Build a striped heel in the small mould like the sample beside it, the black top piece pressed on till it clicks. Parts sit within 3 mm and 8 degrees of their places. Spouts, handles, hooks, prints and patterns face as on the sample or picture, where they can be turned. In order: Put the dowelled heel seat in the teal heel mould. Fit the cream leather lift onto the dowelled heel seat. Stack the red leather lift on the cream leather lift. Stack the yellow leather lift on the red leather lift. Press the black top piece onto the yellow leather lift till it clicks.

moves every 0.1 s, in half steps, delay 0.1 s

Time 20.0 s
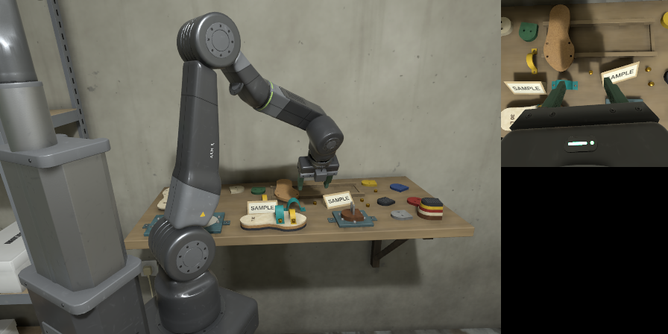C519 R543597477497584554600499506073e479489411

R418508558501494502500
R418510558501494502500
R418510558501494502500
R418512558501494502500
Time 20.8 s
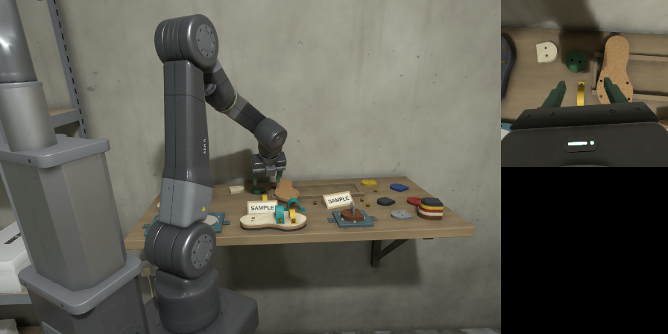C519 R507601505492584553599500514073e469489417

R419520557501494502500
R425518554501494502500
R431520549500494500500
R449516536
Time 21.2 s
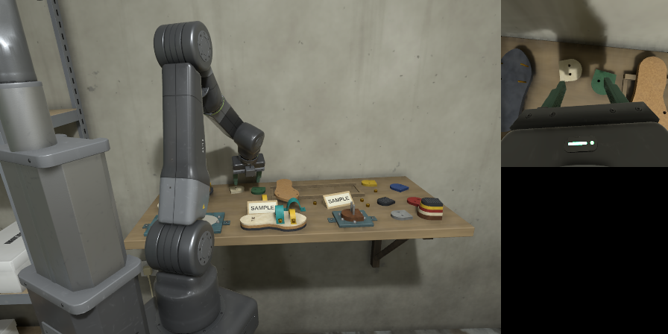C519 R490606518490584553598500519073e465491425

R467512523
R485508510501498502500
R496506501
hold
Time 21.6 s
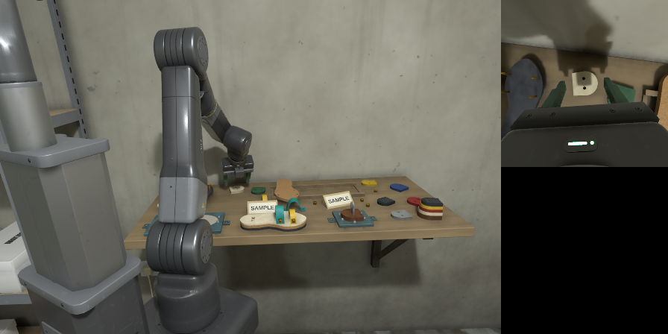C519 R481609524489584553598500521073e463492430

hold
hold
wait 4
R500512506
R500524513502498499500
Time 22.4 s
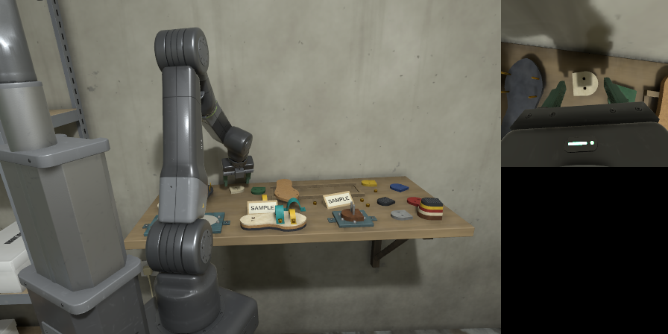C519 R481609524488584553598501521073e463492431

R501528510
R501522502
R500512497
hold
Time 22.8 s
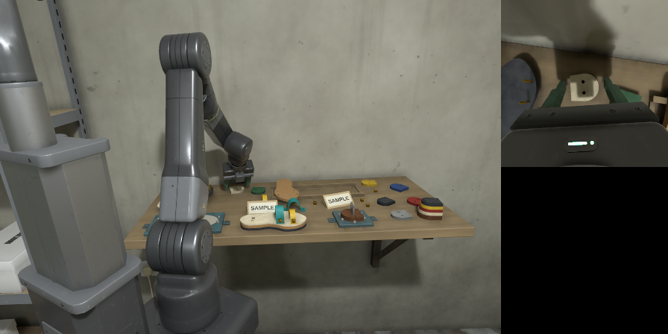C519 R481614526488584553598500522073e464494436

hold
R500500497500498500460
R500500497500500500460
R502502499500500500460
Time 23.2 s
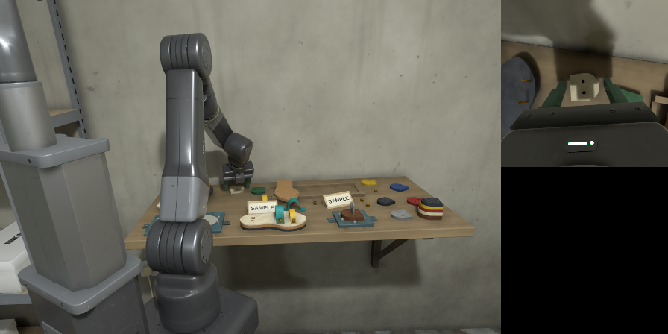C519 R481615526488584553598500522073e464495436

R502500499500500500460
R502500496500500500490
R502500496500500500490
R500500497500500500490
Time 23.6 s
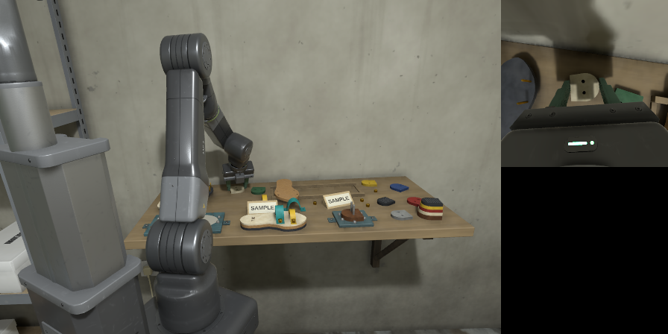C519 R481615526488584553598500522055e464495436

hold
hold
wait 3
R505490496500504500500
R508478493500512500500
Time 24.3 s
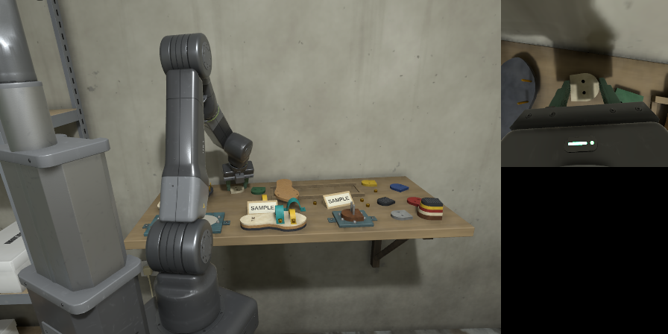C519 R481615526488584553598500522055e464495436

R515472487501524502500
R527472479500534500500
R536476474500540500500
R539478472502542499500
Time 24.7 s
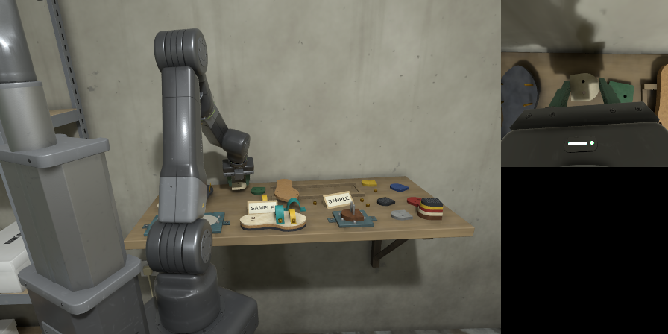C519 R484609524497584554600500506055e462492431

R540484470502540499500
R542486469500540500500
R543488468500542500500
R545488466502544499500
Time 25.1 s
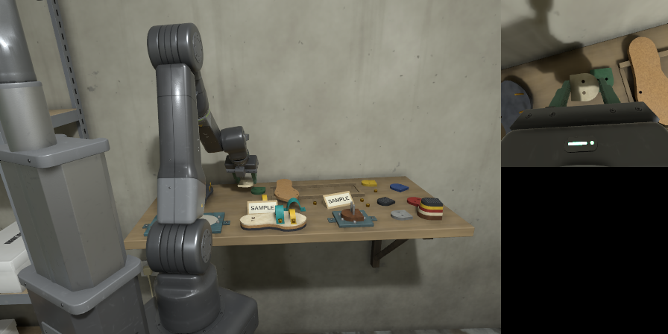C519 R493606518513584552597500476055e461490425

R548488461502548499500
R554488458501554502500
R556488457501556502500
R556490457500556500500
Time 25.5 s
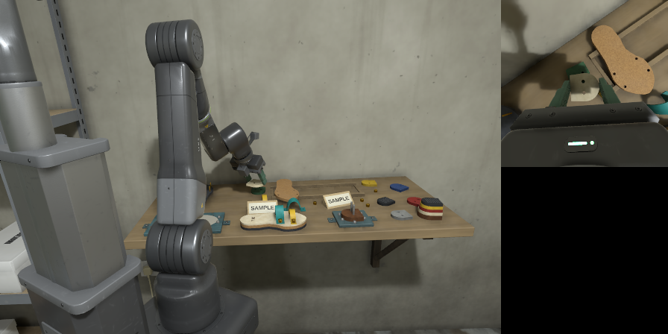C519 R503603510531584545582500443055e462489422

R556490454500556500500
R556490454500556500500
R554492456500554497500
R554494456499554498500
